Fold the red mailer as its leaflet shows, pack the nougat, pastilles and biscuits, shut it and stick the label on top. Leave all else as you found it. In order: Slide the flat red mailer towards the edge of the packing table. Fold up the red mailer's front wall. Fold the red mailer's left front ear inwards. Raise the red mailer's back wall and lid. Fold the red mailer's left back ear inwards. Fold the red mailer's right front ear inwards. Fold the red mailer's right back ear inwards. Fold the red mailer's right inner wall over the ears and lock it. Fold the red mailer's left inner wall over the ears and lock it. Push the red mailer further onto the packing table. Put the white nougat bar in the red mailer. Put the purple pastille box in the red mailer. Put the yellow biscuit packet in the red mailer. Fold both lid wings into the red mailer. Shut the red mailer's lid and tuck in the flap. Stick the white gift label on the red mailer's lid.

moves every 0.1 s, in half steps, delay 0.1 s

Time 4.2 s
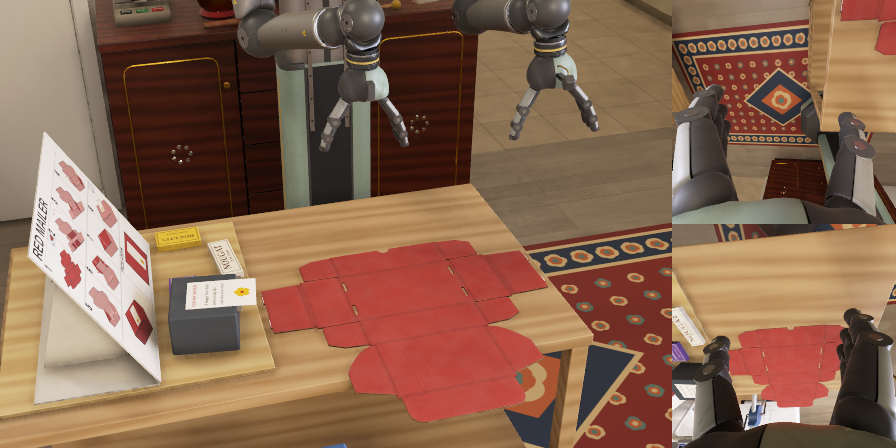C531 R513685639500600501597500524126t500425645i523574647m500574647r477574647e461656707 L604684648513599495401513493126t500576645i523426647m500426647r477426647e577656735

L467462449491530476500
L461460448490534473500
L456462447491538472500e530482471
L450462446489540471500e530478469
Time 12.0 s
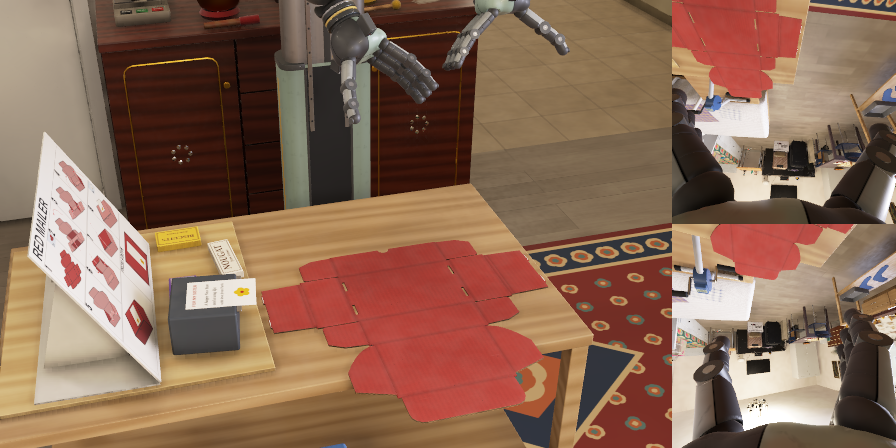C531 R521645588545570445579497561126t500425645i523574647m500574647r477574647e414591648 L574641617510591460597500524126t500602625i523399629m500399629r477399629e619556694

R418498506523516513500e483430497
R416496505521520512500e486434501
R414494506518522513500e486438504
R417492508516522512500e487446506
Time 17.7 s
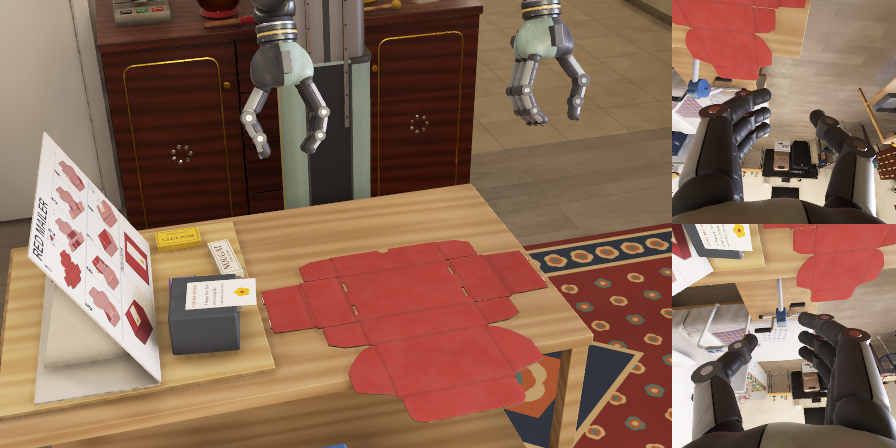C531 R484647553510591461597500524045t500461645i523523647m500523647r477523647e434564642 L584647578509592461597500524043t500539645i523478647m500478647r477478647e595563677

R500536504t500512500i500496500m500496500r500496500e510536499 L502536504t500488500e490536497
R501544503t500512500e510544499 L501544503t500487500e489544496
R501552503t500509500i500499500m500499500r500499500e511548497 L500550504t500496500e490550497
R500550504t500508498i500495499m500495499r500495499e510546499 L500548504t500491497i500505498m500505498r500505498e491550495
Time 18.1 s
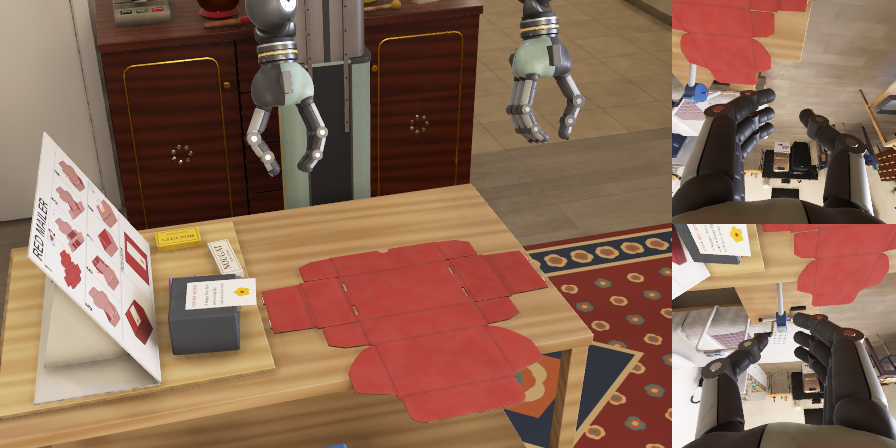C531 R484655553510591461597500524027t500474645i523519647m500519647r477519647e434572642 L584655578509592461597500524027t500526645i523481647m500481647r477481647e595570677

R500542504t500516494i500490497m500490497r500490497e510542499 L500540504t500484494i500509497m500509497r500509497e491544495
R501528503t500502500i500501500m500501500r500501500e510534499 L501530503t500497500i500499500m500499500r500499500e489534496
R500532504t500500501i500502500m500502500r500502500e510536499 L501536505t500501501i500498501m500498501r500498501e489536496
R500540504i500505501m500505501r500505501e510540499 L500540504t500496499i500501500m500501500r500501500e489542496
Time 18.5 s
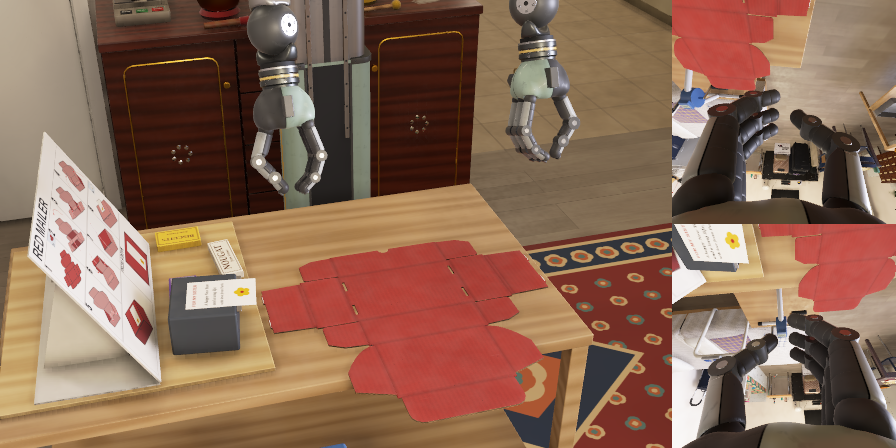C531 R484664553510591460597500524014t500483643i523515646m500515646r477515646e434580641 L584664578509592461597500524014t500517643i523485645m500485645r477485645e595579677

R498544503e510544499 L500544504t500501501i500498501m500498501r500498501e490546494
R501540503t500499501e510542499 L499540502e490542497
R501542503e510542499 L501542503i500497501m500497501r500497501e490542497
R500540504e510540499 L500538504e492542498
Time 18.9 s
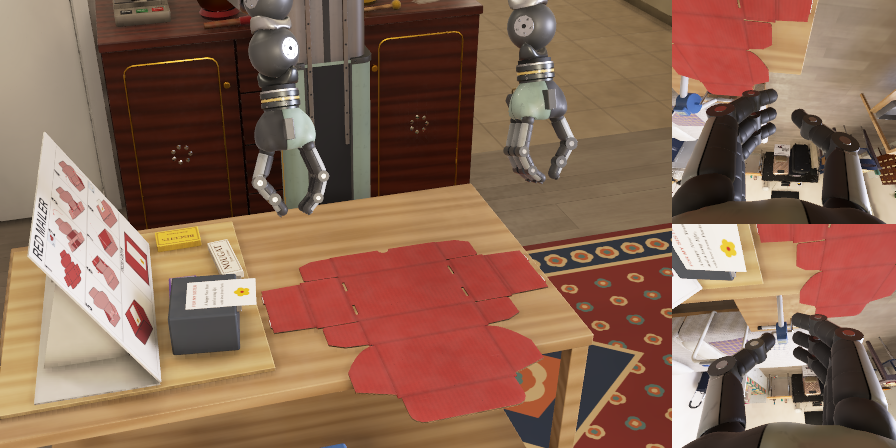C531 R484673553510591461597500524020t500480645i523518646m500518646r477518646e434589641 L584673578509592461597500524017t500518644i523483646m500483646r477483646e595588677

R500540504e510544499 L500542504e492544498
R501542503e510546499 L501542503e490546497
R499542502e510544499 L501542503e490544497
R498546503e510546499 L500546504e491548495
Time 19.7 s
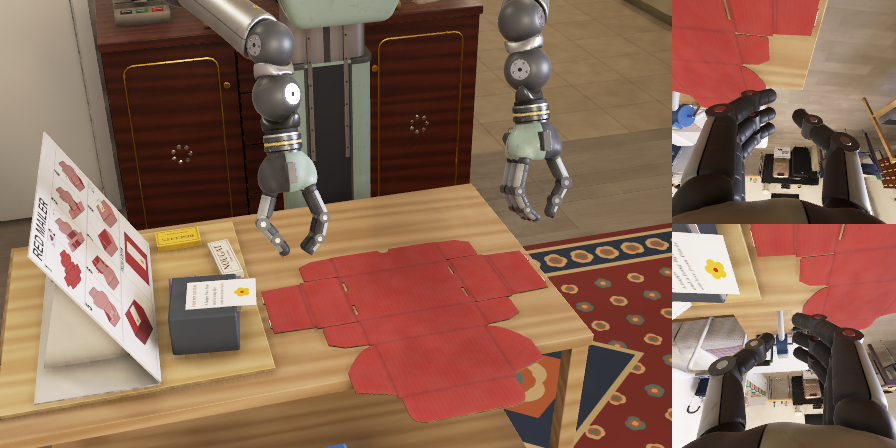C531 R484691553510591461597500524020t500480645i523518646m500518646r477518646e434607641 L584691578509592461597500524019t500519644i523482647m500482647r477482647e595606677

R501540503e510542499 L501540503e490542497
R501540503e510542499 L501540503e492542498
R501534503e507538500 L500534504e492540498
R500524504e507532500 L500524504e492534498
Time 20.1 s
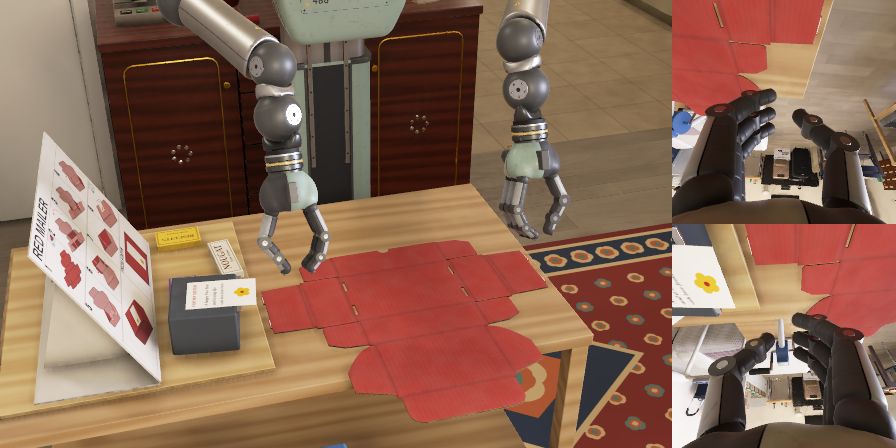C531 R484700553510591461597500524020t500480645i523518646m500518646r477518646e435616641 L584700578509592461597500524019t500519644i523482647m500482647r477482647e595615677

R498516503 L500514504
hold
hold
R500502504
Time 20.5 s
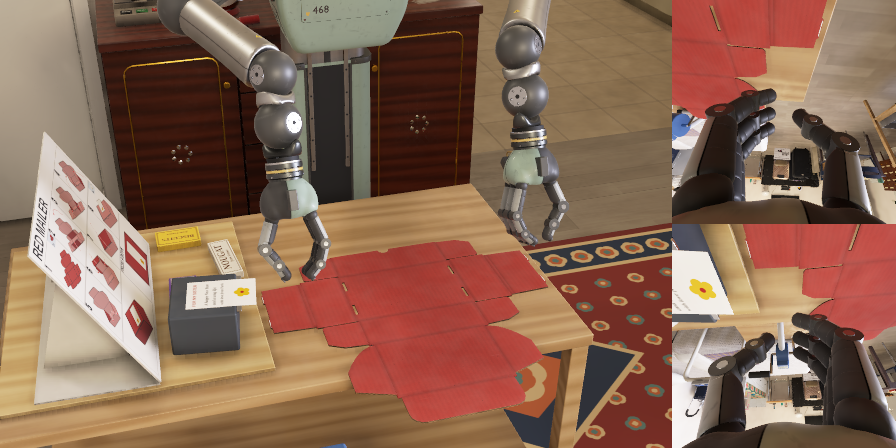C531 R484702553510591461597500524020t500480645i523518646m500518646r477518646e435620642 L584702578509592461597500524019t500519644i523482647m500482647r477482647e595619677

hold
hold
R502540489 L502540489
R504578477 L504578477
R505598471 L504596470498500499500
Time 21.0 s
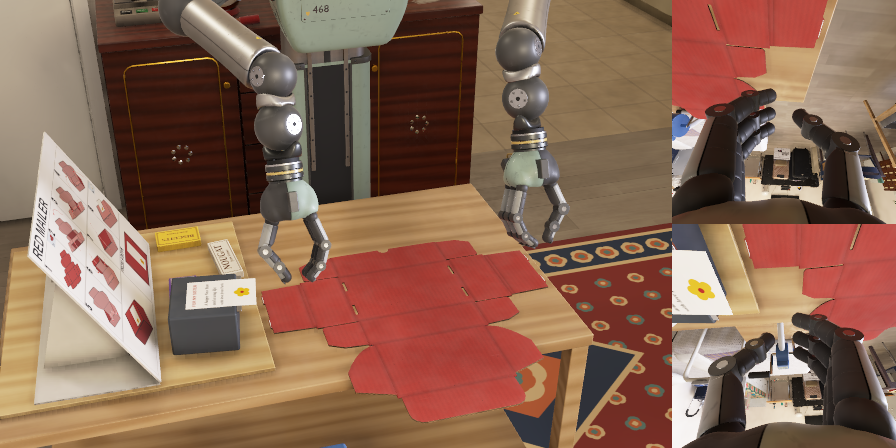C531 R484705552510591461597500524020t500480645i523518646m500518646r477518646e436622641 L585705577509592461597500524019t500519644i523482647m500482647r477482647e594621676

R504592472 L505590471
R502578489 L502576489
R499562506 L498562508
R497546512 L498546515
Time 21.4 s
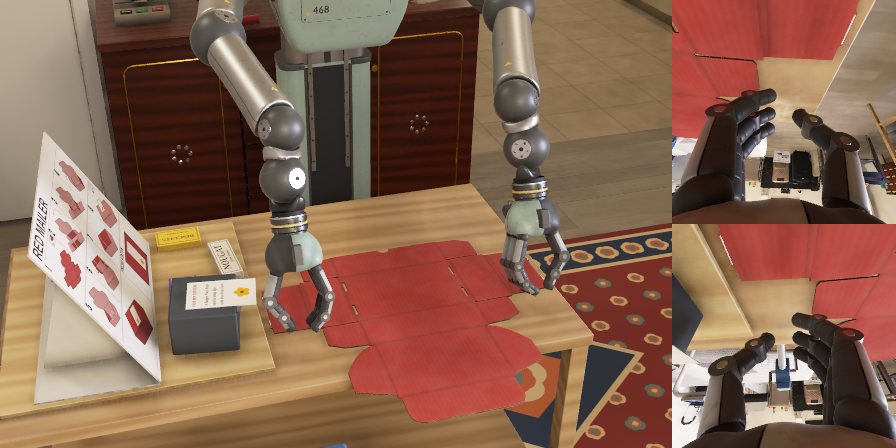C531 R486725546510592461597500524020t500480645i523518646m500518646r477518646e448636641 L585724571509592461597500524019t500519644i523482647m500482647r477482647e582636672

R498534511 L498534511
R499522506 L501526510
Ri500502502 Li500498502
Li500497502
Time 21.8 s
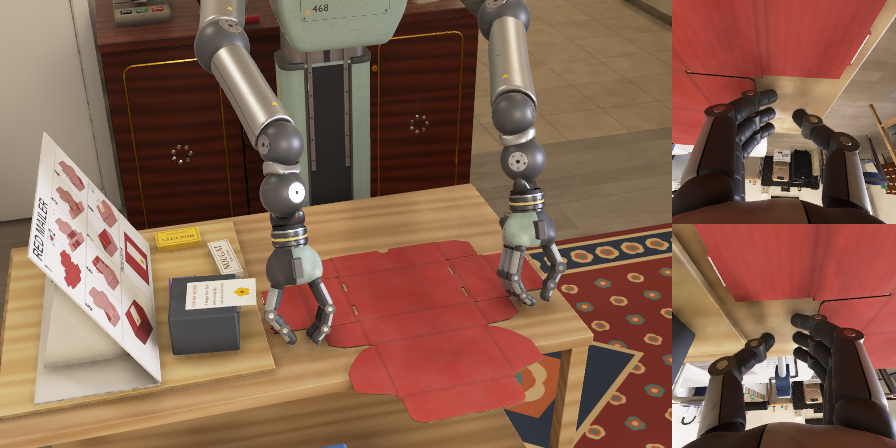C531 R486730547511591460597499524020t500480645i523516645m500518646r477518646e449640641 L585729571509591459597501524019t500519644i523484645m500482647r477482647e581640672

Ri500503503
R495518509 Li500496503
R492512518i500504504 L500520516
R491506532i500505504 L499516522i500496504
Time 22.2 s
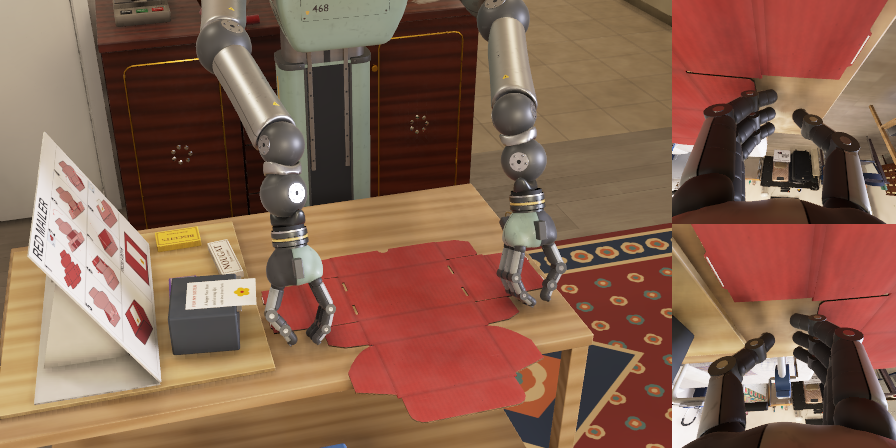C531 R486730548511591460597499524020t500480645i523516645m500518646r477518646e450640641 L585729571509591459597501524019t500519644i523484645m500482647r477482647e581640672

R492506542 L497510526i500495504
R495506548i500506503 L495508529
R496508555503500502500e457484503 L495508536i500494503
R495510562i500506502e460484502 L495510545503500499500i500494503
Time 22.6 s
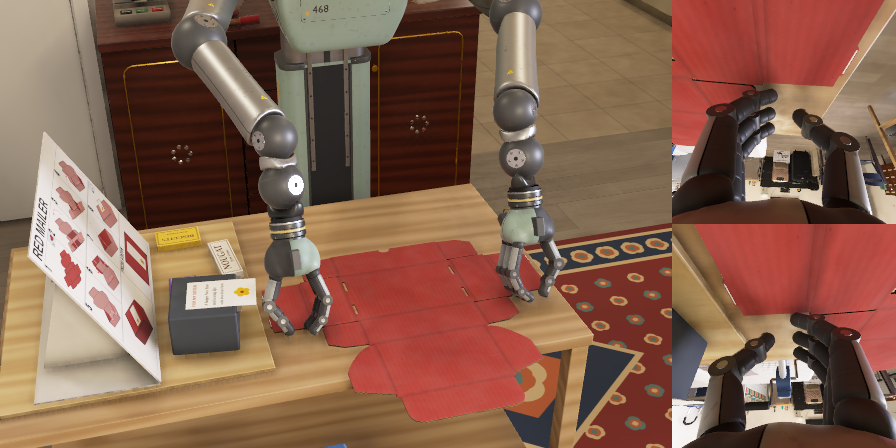C531 R484729554510591460597500524020t500480645i523516647m500518646r477518646e438637641 L584728575509591460597501524019t500519644i523484646m500482647r477482647e588637674

R493510568505498503500 L495510557505500499500
R492510574505498503500 L493510565507500500500e542482519
R493510577506498501500i500506501 L492512569e545484521
R493512581506498501500i500507501 L492512574504500500500i500495501e546484524
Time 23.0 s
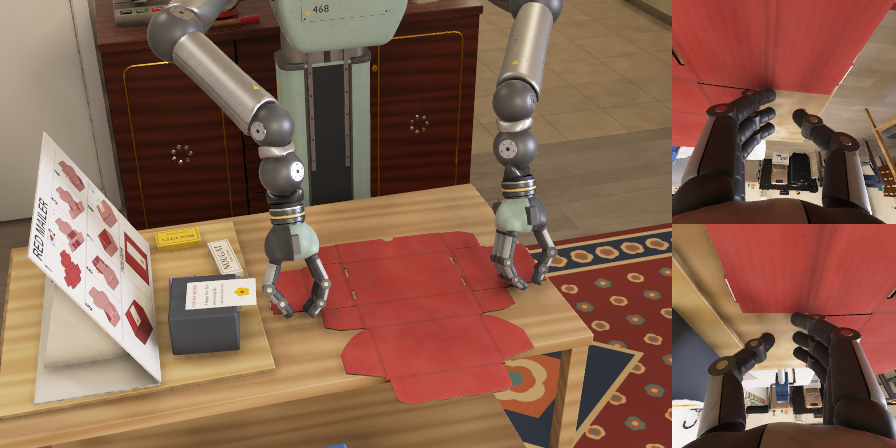C531 R483730567509592463597500524020t500480645i523517647m500518646r477518646e427633642 L583728585509592462597500525019t500519645i523482648m500482647r477482647e598633678

R492510583505500503500 L493512581506500501500e545488526
R492510586507500504500 L493512584507500500500
R492510586508498502500i500507502 L492510586507500500500
R490510589 L490510589506502501500i500496501
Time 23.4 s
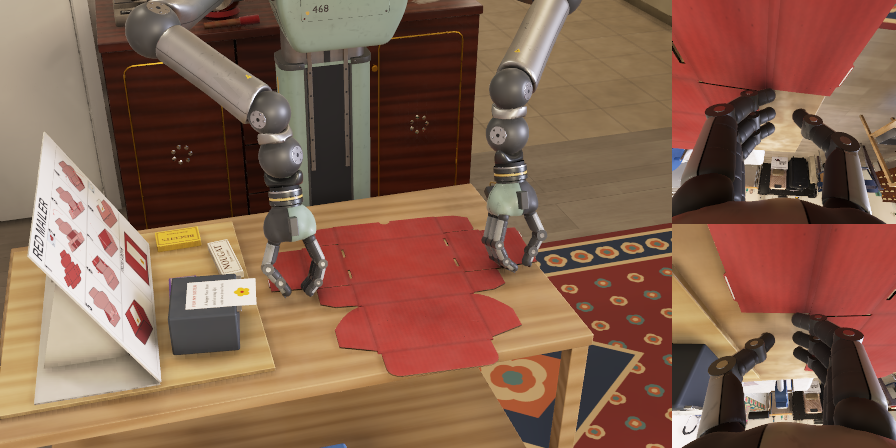C531 R482730584509594466597500524020t500480645i523518646m500518646r477518646e418632645 L581728600509593464597500525019t500519644i523481647m500482647r477482647e609630684

R491510587505500503500i500506502 L492510590506500501500i500497501
R491512587507500504500e480496507 L491510592507500500500
R491512585507498504500e483494506 L492510590507500500500i500498501
R491512585507498504500e483498506 L492510590507500500500e525492524
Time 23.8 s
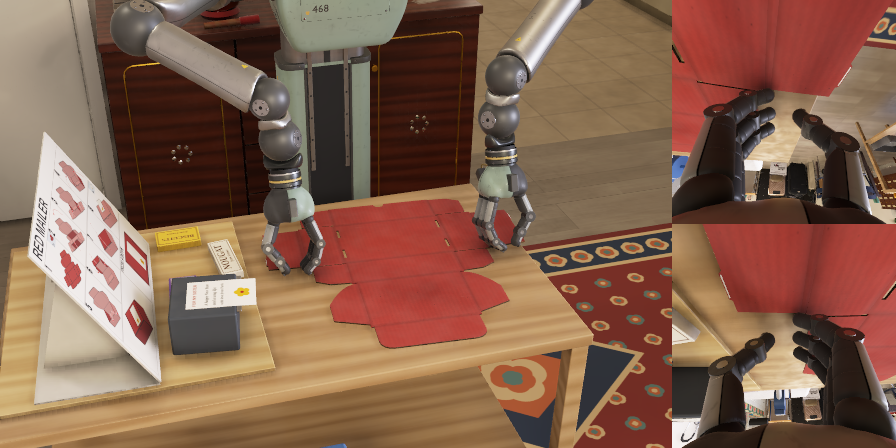C531 R480730601508595470597500525020t500480645i523519646m500518646r477518646e411631648 L579729618508594468597501525019t500519644i523480647m500482647r477482647e618629692

R491512580505498503500e484504507 L493510588507500500500i500499501
R491512576505498503500e488500505 L492510586507500500500
R491512568505500503500i500505503 L493510581507500500500
R492512562505500503500 L496510576506500501500i500499501
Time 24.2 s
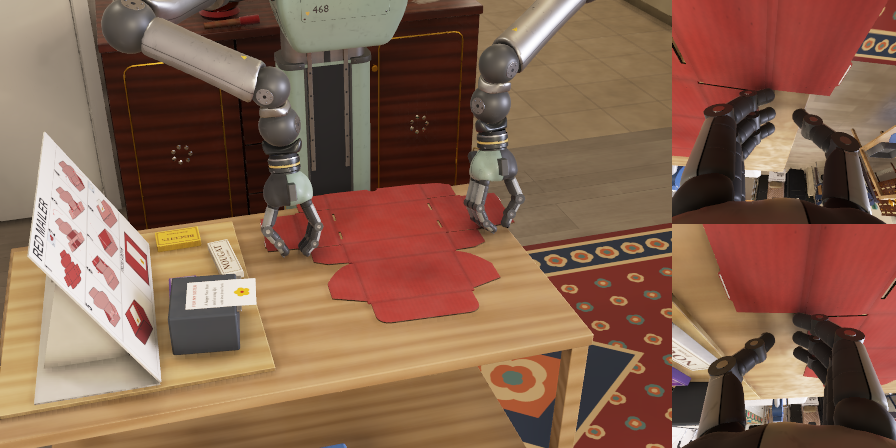C531 R479730617508596473597499526020t500480645i523519646m500518646r477518646e407631649 L577729636507596472597500526019t500519645i523481647m500482647r477482647e624627698

R492512558 L496510571504500500500
R492512551503498502500 L496510567505500499500
R494512531 L496510560505500499500i500499500
L497510549
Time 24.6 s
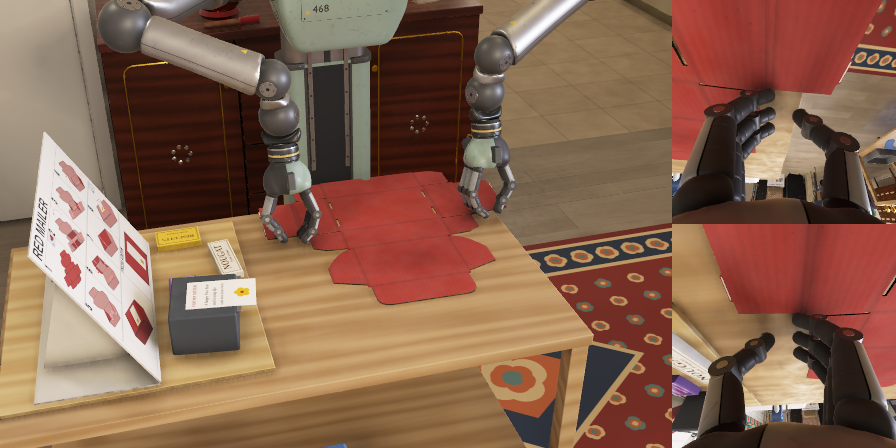C531 R478730628507597476597499526020t500480645i523518647m500518646r477518646e404631650 L576729650506597475597501526019t500519645i523481647m500482647r477482647e629628703

L499508530i500499500
R496512507 L501508514i500500501
hold
hold
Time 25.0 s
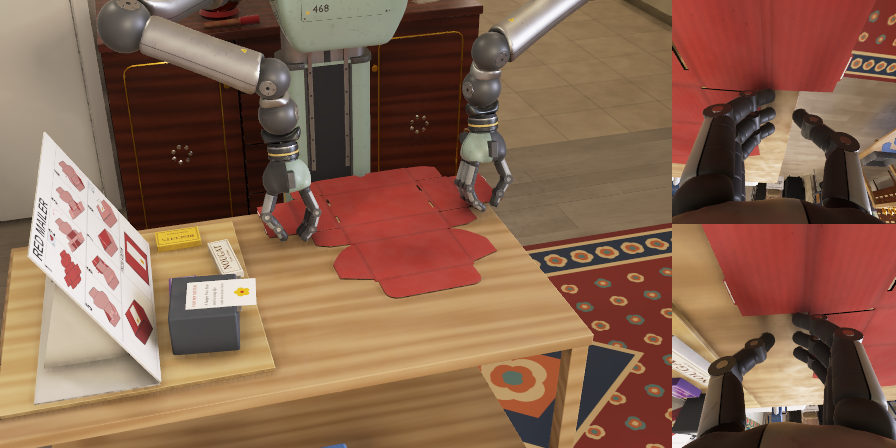C531 R478730629508597477597499526020t500480645i523518647m500518646r477518646e404631651 L576729656506597476596501526019t500519645i523481646m500482647r477482647e630629705

R498482499t500496500i500510502m500504500r500504500 L503478502503500499500t500504500i500495501m500496500r500496500
R502452492t500493500i500515502m500508500r500508500 L506446497t500508500i500491501m500492500r500492500e499458502
R505430487t500490500i500512499m500510500r500510500 L506426490t500511500i500489500m500489500r500489500
R504432489499498502500t500489500m500511500r500511500 L505432491t500512501i500490500m500488500r500488500
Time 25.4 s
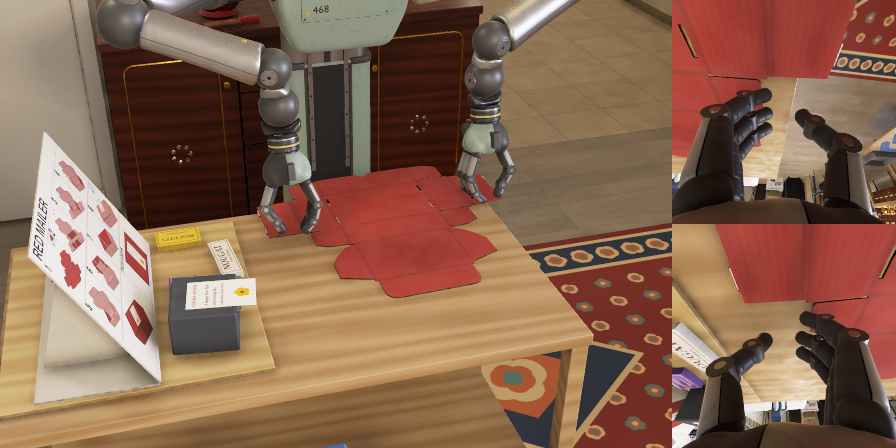C531 R478723628507597477596499526029t500476645i523529648m500523646r477523646e404629651 L577722655506597477596500526029t500524645i523476647m500477647r477477647e630625706

R501458494t500488500i500506498m500512500r500512500e508468498 L502460497t500512500i500490499m500488500r500488500
Rt500488500i500507499m500512500r500512500 Lt500512500i500490500m500489500r500489500
Rt500487500i500509500m500512501r500512501 Lt500513500i500489500m500489500r500489500
Rt500487500i500511500m500512500r500512500 L500504500t500513500i500488500m500488500r500488500
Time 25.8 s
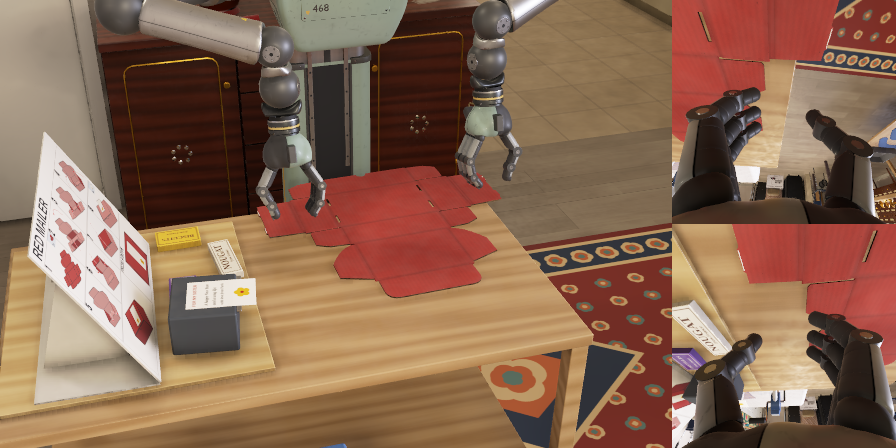C531 R478716627506597476596500527056t500463645i523537647m500537646r477537646e405623651 L577714654506597477596500526056t500537645i523464647m500464647r477464647e631619707

Rt500487500i500512500m500512500r500512500 Lt500511500i500490500m500490500r500490500
Rt500487500i500512500m500511500r500511500
Rt500488500i500512500m500511500r500511500
Rt500488500i500511500m500511500r500511500
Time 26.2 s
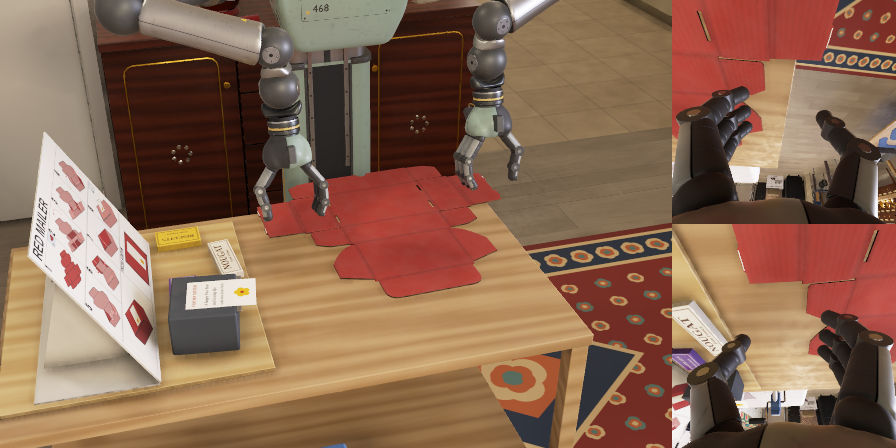C531 R478716627507597476596500527084t500448645i523551647m500551647r477551647e404623651 L577714654506597477596500526078t500548645i523453647m500453647r477453647e631619707

Rt500488500i500511500m500512500r500512500 L498502499
Rt500488500i500510500m500510500r500510500
R499500502t500491499 L499500502
hold
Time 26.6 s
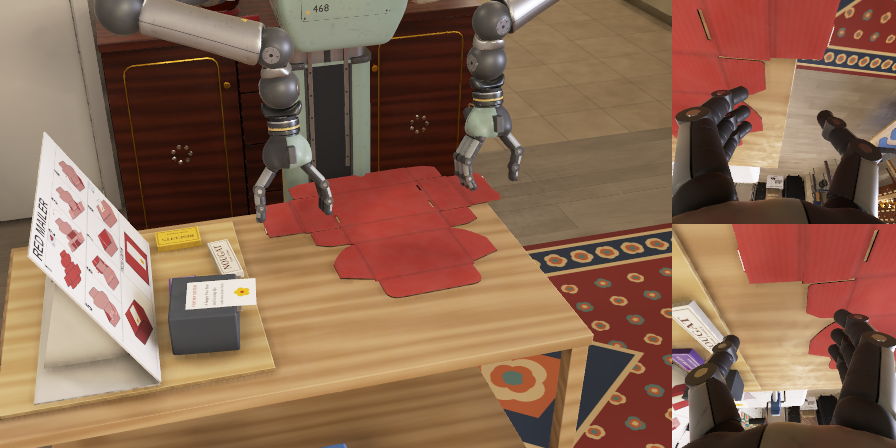C531 R478716626506597476596500527111t500435646i523565647m500564647r477564647e404623651 L577714654506597477596500526079t500549645i523452647m500452647r477452647e630619706

Rt500498499
hold
B496500500
B483500501
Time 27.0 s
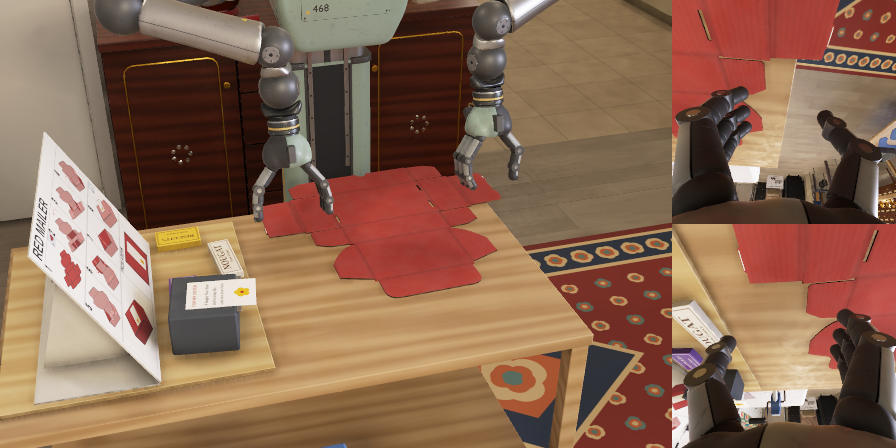C531 R478716627506597477596500527115t500432645i523566647m500565647r477565647e404623651 L577714654506597477596500526079t500549645i523452647m500452647r477452647e630619706

B468500501
B458500502
L497496512 B457499502
B465499501
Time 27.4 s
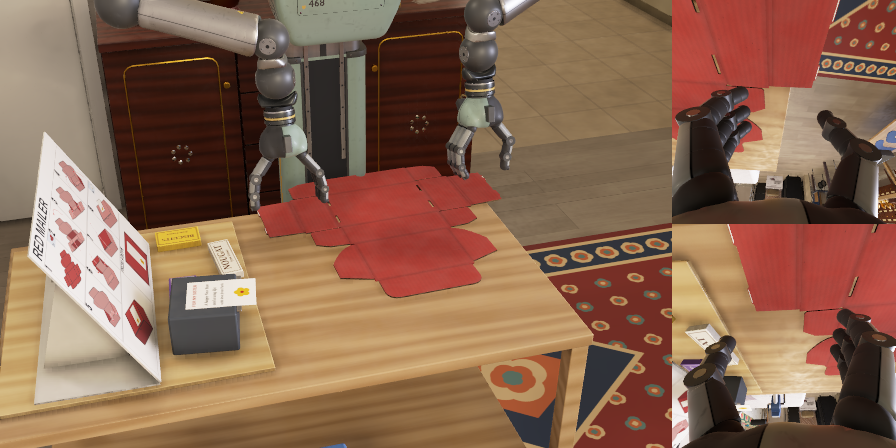C531 R475715641507597476596500527115t500432645i523566647m500565647r477565647e402623662 L574714668506597477596500527079t500549645i523452647m500452647r477452647e628619718

B482500500
hold
hold
hold
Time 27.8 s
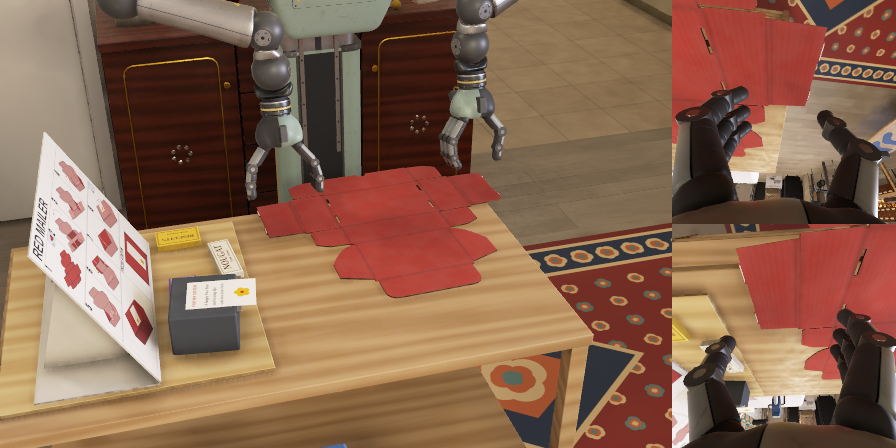C531 R474716647507597476596500527115t500432645i523566647m500565647r477565647e400623671 L572714675507597477596500527079t500549645i523452647m500452647r477452647e625619728

hold
hold
hold
hold
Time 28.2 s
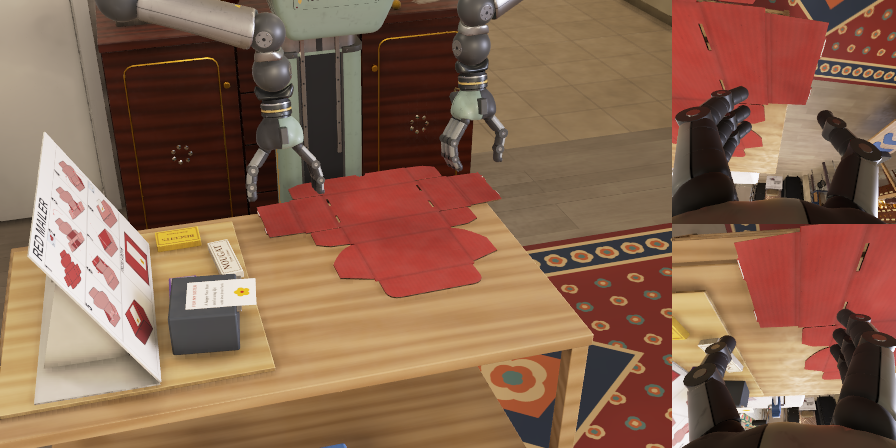C531 R474715647507597476596500527115t500432645i523566647m500565647r477565647e400623670 L572714675506597477596500527079t500549645i523452647m500452647r477452647e626619727

hold
hold
R539506513506500501500 L502498501486492524500
R578510525512500503500e594478462 L504494500471486550500
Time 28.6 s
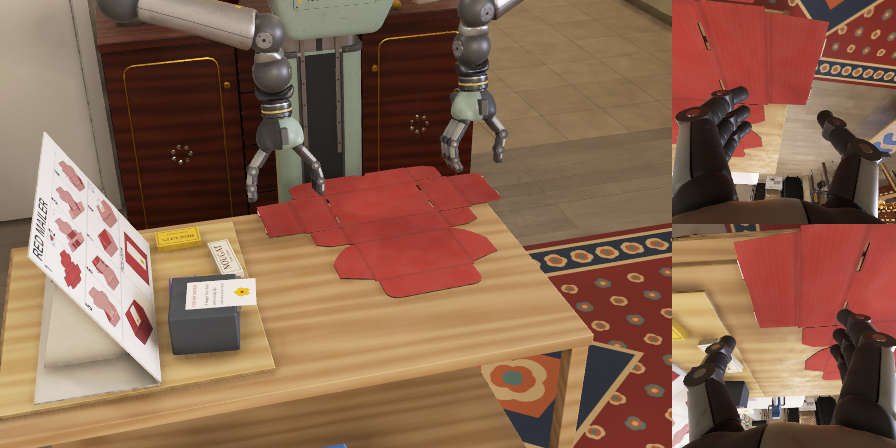C531 R474716647506597477596500527115t500432645i523566647m500565647r477565647e400623671 L572714674504597476596502527079t500549645i523452647m500452647r477452647e626619728

R600512531516500505500e615474461 L514496504465482560500
R598510530515500506500 L516496505464482562500
R592514528516500505500 L510498511465484560500
R589516526517500503500e606498485 L505498526466484559500
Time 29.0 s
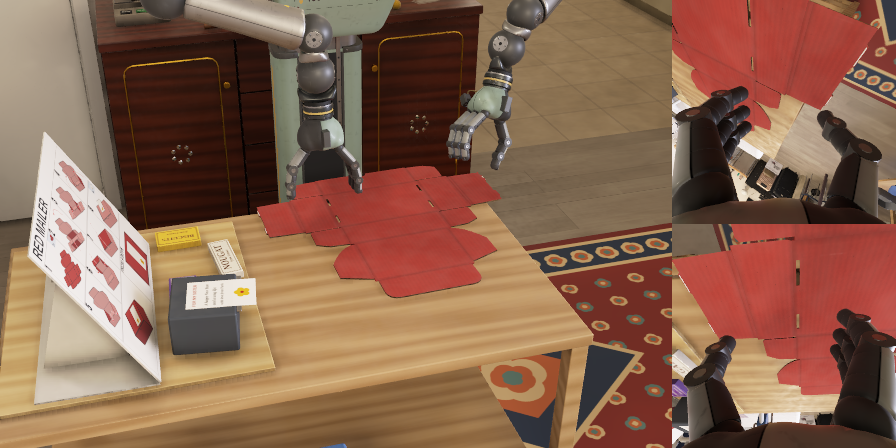C531 R495718653503599488596501527116t500432645i523566647m500565647r477565647e421620663 L574713674469582452580550533079t500549645i523452647m500452647r477452647e640630760

R587514525517500503500e608490493 L495502560470488559500
R583516525514500504500e602500499 L487506594474492561500
R552534519e566518502 L483510613476496560500
R515548506 L477512616477496559500
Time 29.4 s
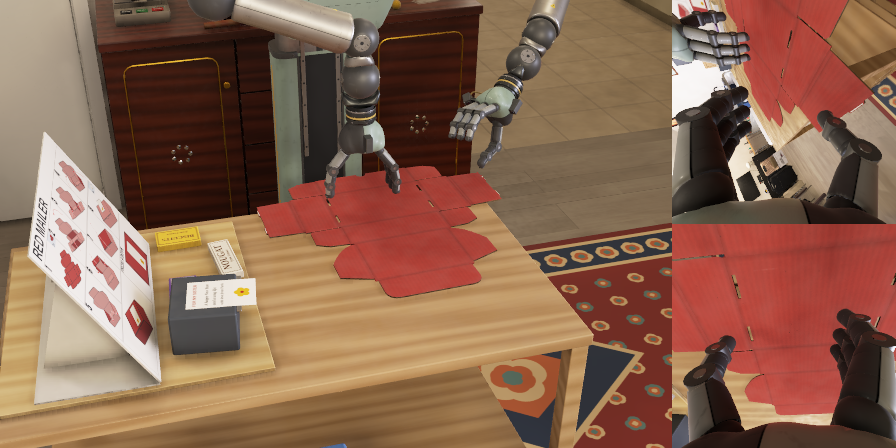C531 R514722659499600500596501527116t500432645i523566647m500565647r477565647e444621661 L572713689444551435547584526079t500549645i523452647m500452647r477452647e640633790

R497544498 L456522604483498546500
R494536499 L436534590488500532500
R498528499 L420542569492500521500e505546452
R499526502 L412548553496500514500e499570451
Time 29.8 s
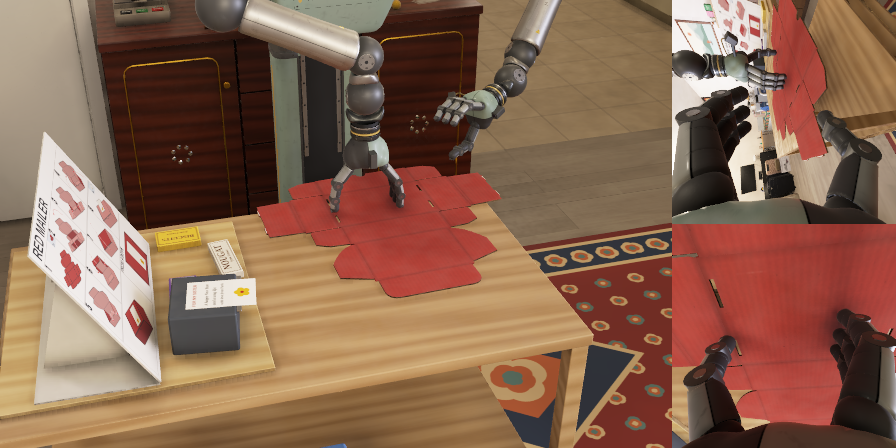C531 R514731659500600500596500527116t500432645i523566647m500565647r477565647e448626661 L561718709433525430520597516079t500549645i523452647m500452647r477452647e639636794

R497516501 L405548516e493584440
Rt500501501 L408542479
L427526455500500500500
Ri500500499m500501500 L444512449
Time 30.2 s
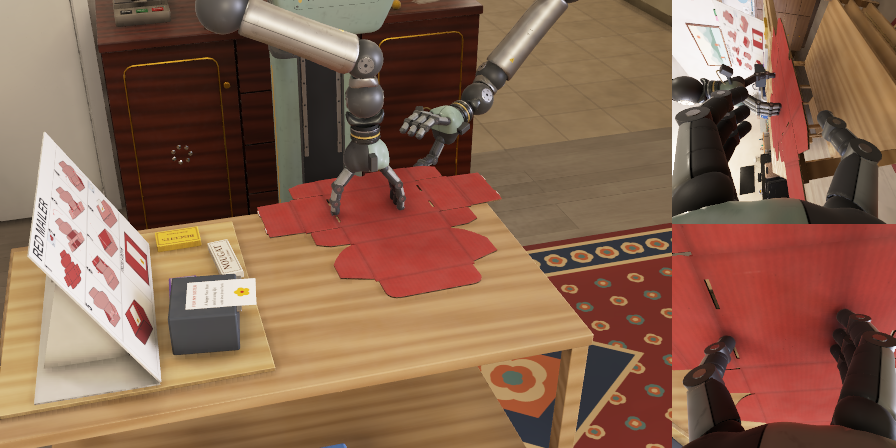C531 R514731659501600500596500527116t500432644i523566647m500565647r477565647e448627661 L542727710432521430515598515079t500549645i523452647m500452647r477452647e638653781

L454502448
Rm500501499 L463500453
Rr500501499 L478500471
Rm500502499
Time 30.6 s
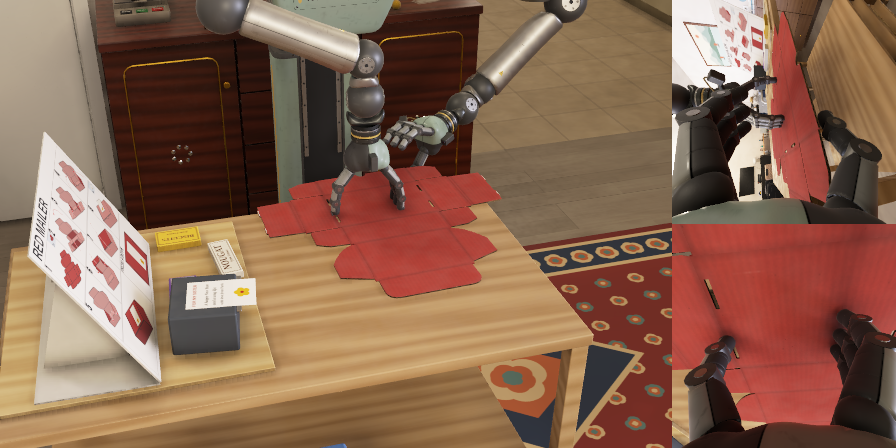C531 R515731659500600499596500527116t500431645i523566646m500565647r477565647e448627661 L533727699432520430514598515079t500549645i523452647m500452647r477452647e634662771

Rt500502501i500500501 L498500499
Rm500502500
hold
Rm500500501
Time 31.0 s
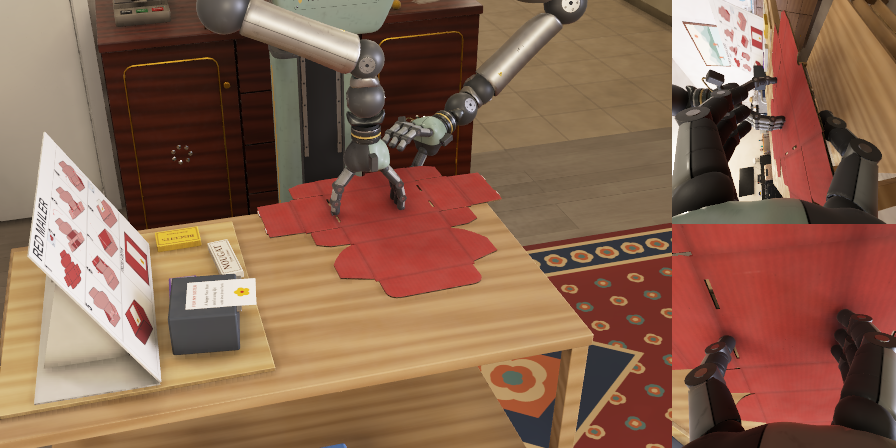C531 R515731659500600500596500527118t500432645i523566646m500567646r477566646e448627661 L533727699432521430515598515079t500549645i523452647m500452647r477452647e634663770

Rt500503501m500499501 L497502501
hold
hold
Rm500498500 L498502499
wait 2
R497518501 L498486499
R497520501 L499468497501500498500
L502456492502502497500
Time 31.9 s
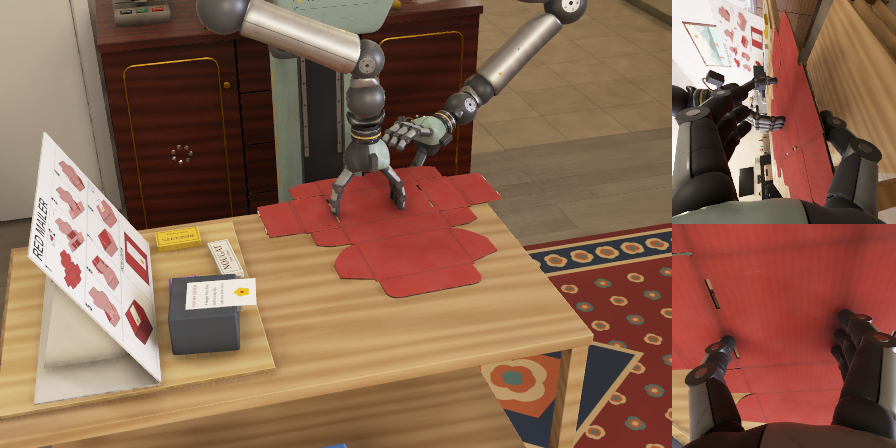C531 R514731659500600500596500527117t500432645i523566646m500566646r477566646e448627661 L532726698432521430515598515079t500549645i523452647m500452647r477452647e634662770

Rt500504501 L501452487503504495500
L501454478503506490500t500498500
R495520501 L501458470503508488500t500495500
Ri500499501 L503464460501512487500e509458484
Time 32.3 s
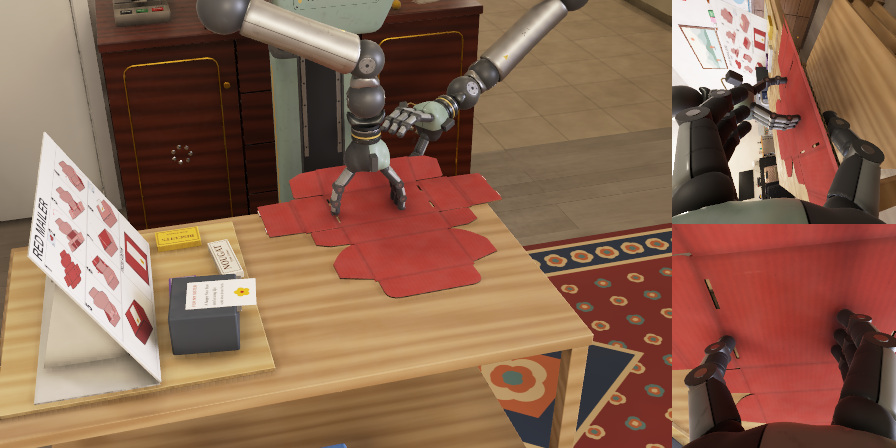C531 R515731659500600500596500527117t500432645i523566646m500566646r477566646e448628661 L533717696431525432519597517085t500555645i523452647m500452647r477452647e637655773

Rt500504501 L504472454499516486500t500491501e508462479
R495520501500498500500 L504484449499520486500t500490501
Rt500504501m500498501 L507496448496524486500t500489501
R495520504 L508508447494526487500t500489501
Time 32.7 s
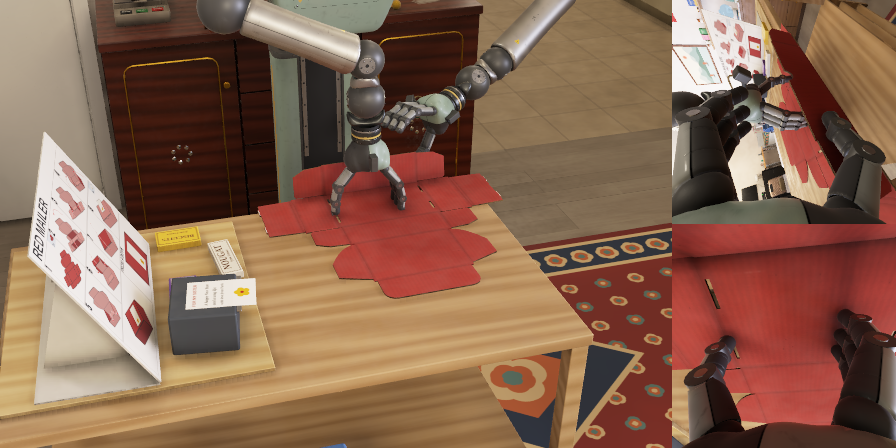C531 R515731659500600500597500526117t500432645i523567647m500566646r477566646e448627661 L534711688427533440530594515084t500554645i523452647m500452647r477452647e639648769

L508516451494524490500t500490500
Ri500497501 L505514468495514493500
L502506489t500497500
Rt500505502i500496501 L492494525t500501500
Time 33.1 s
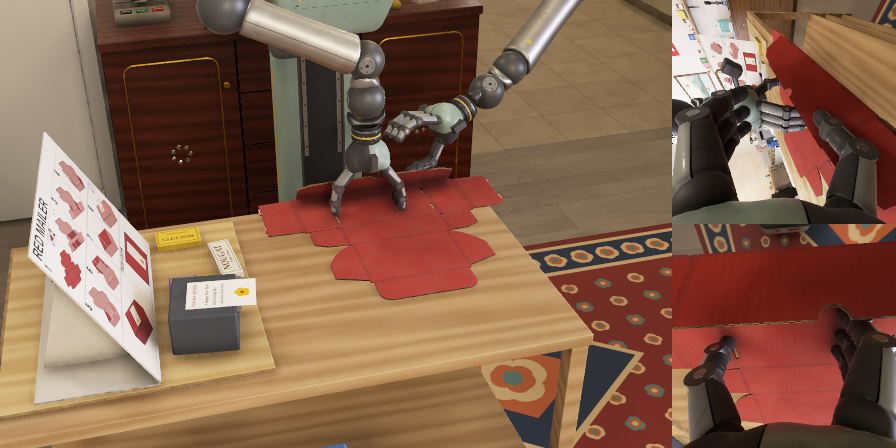C531 R515731658500600500597500526117t500432644i523568647m500566646r477566646e448627661 L535713680421537451539592508073t500543645i523452647m500452647r477452647e638646761

L483490557t500503500
L479506571t500505500
Ri500496501 L481520565t500506500
L486518540t500505500
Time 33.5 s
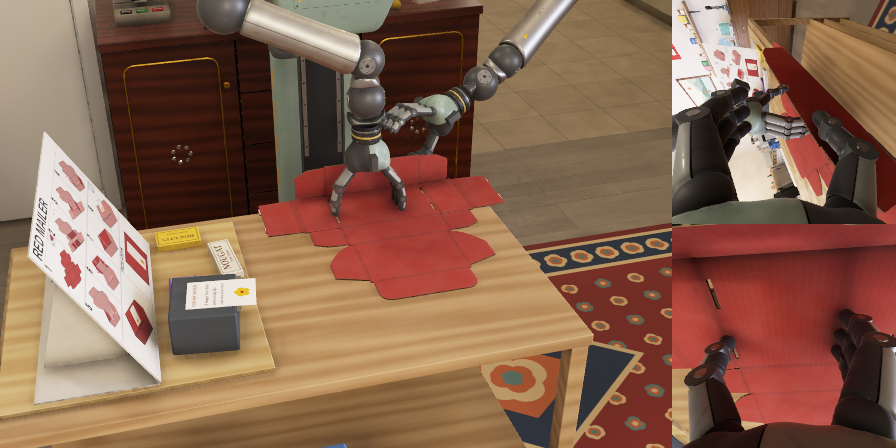C531 R515731658500600500597500526117t500432645i523567647m500566647r477566646e448627661 L533712690421537451539592507074t500544645i523452647m500452647r477452647e639646768

Rt500506502i500495501
hold
hold
Ri500495501 L497502501t500501500
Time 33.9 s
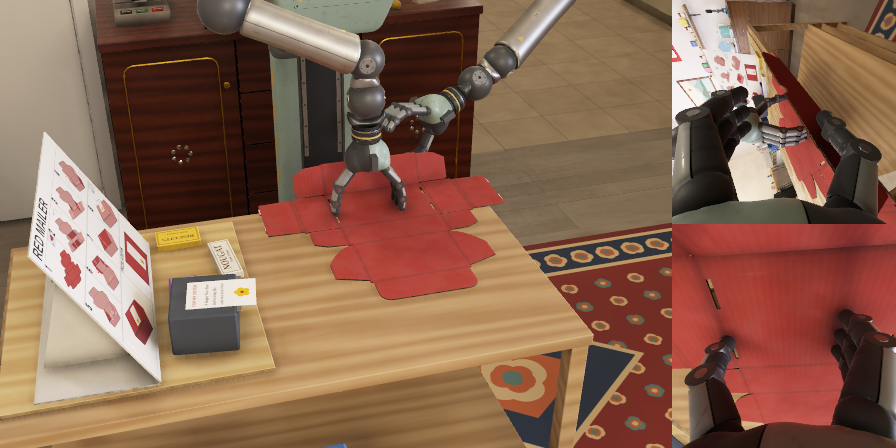C531 R515731658500600500597500526117t500432645i523567646m500566647r477566646e448627661 L531714695421537451539592507079t500549645i523452647m500452647r477452647e639647770

L511506502500508500500
Ri500495501 L536512505498520499500
Rt500507502i500495501 L555516504497528498500
L560518507497532498500e504476498
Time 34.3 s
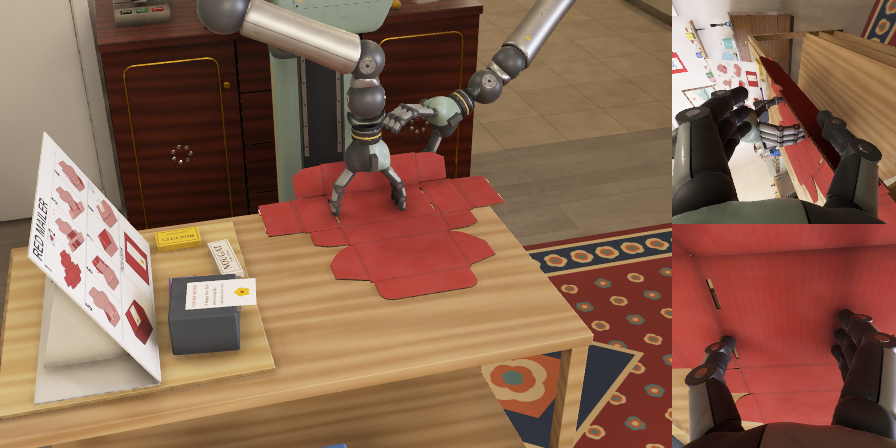C531 R515731658500600500597500526117t500432645i523567646m500566647r477566646e449627661 L536715696417537458540592502079t500549645i523452647m500452647r477452647e639645771

Ri500495501 L558516504498532499500
L551510495498526499500
L539500481498520499500
L524486463
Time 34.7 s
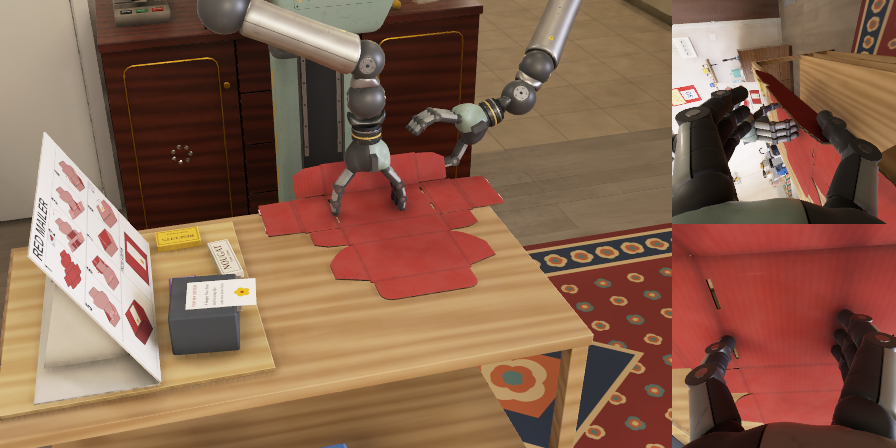C531 R515731658500600500597500526117t500432645i523566646m500566647r477566646e448627661 L549718696410537476540591492079t500549645i523452647m500452647r477452647e640642770

L508480451
L493478448
Rt500508502i500495502 L476480449
L463484456
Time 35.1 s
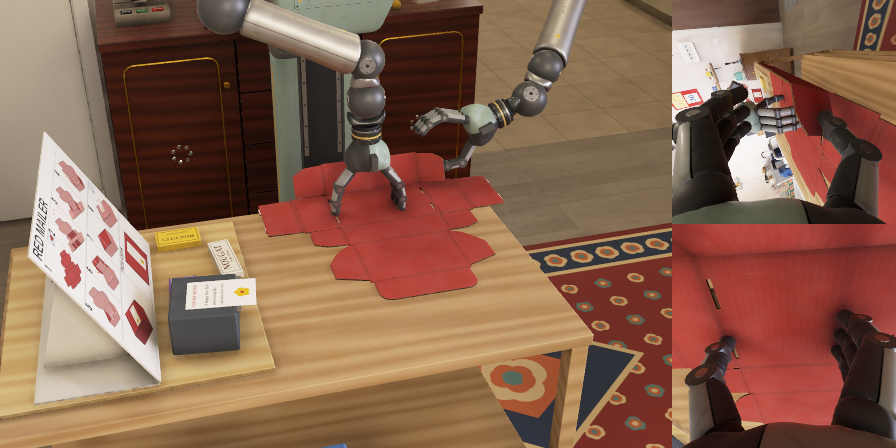C531 R515731658500600500597500526117t500432645i523566646m500566647r477566646e448627661 L550713686410537478540591490080t500550645i523452647m500452647r477452647e639641763

L450490466
L443498478
L440506493e489508463
Rm500497501 L440512507
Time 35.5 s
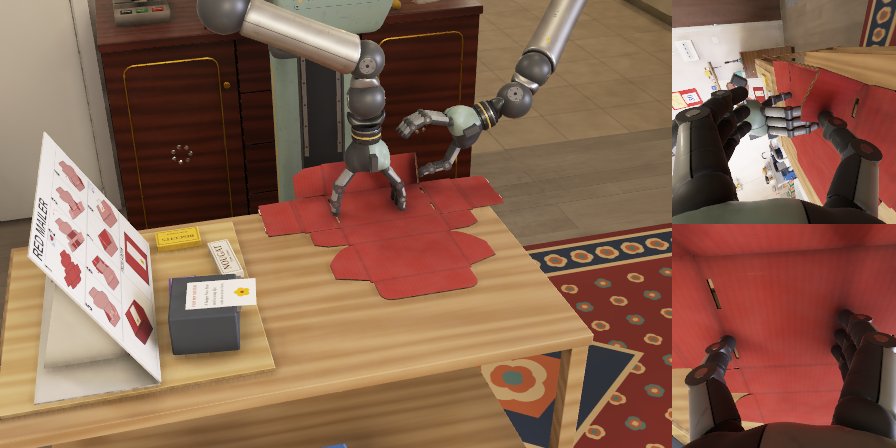C531 R515731658500600500597500526117t500432645i523566646m500567647r477566646e448627661 L539711679410537478540591490080t500550645i523452647m500452647r477452647e637643755

L448514518
L457518526500500500500
L471516522
hold
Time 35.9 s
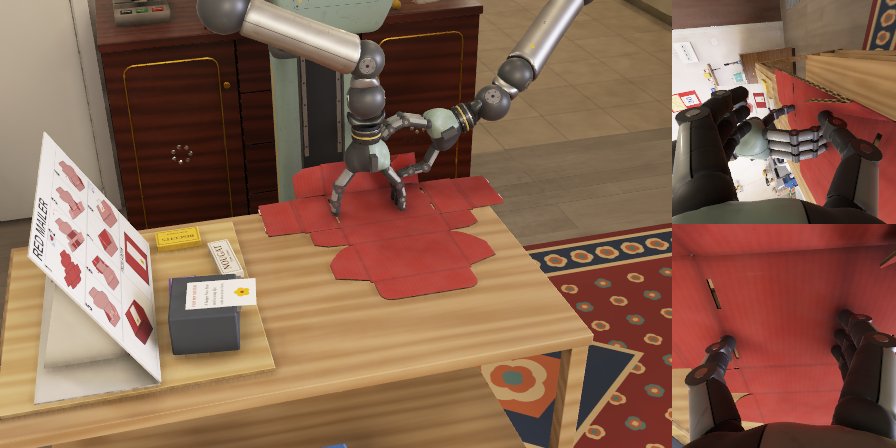C531 R515731658500600500597500526116t500432645i523566647m500566647r477566646e448627661 L529714683410537478540591490080t500550645i523452647m500452647r477452647e635646751

Rt500508501 L507498495
L530488480
Ri500494502 L547484474
Rt500507502 L557486482
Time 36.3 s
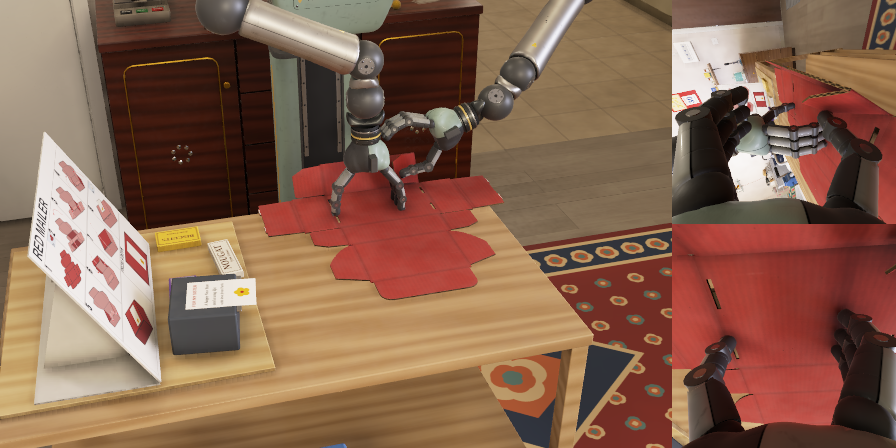C531 R515731658500600500597500526116t500433644i523567646m500567647r477566646e448627661 L533713681410537478540591490080t500550645i523452647m500452647r477452647e636646751

Rm500496501 L559494498
Ri500493502 L558500511
R494504506t500504503i500497502m500499501r500503501 L554496506
R494476506t500503503m500500501 L549484487
